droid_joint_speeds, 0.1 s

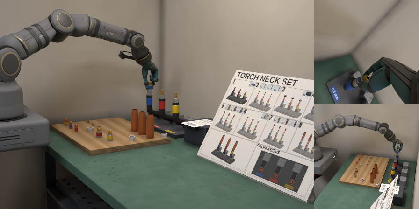R joints -30 60 -31 50 39 40 -18, 679 195 163, 0 0 -100, 95 30 0, 8, tips 13 24 105, 13 52 106, 6 38 59. Torso joints 570. Base. Camera -169 -1265 396, 51 84 -18, 86 -52 1

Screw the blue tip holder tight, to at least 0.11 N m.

[0.00, 0.00, 0.00, 0.00, 0.00, 0.00, 0.00, 0.83, -0.014, -0.007, -0.004, 0.000, 0.000, 0.000, 0.000, 0.000, 0.000, 0.000, 0.000, 0.000, 0.00]
